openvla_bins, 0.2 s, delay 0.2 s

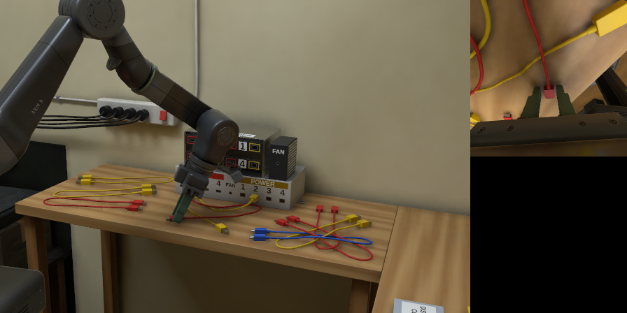R -134 136 1268, -43 88 21, 10 28 -96, 26. Camera 494, 2 -96 -27

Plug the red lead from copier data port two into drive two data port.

128 128 128 128 128 128 0
